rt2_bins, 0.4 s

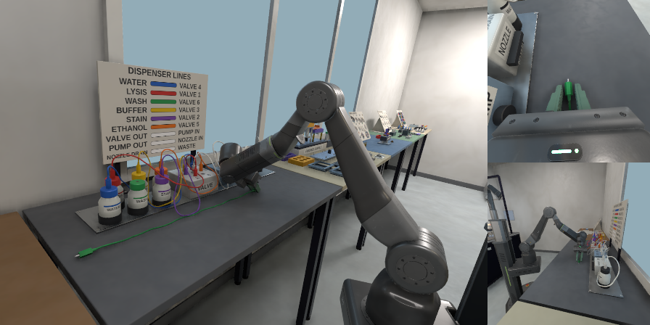R 512 -375 17, -33 -63 -70, -89 46 0, 24. Base. Camera 370 615 410, 19 -94 -28, -97 -22 9

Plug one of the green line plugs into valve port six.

0 128 128 128 128 127 128 255 128 128 128
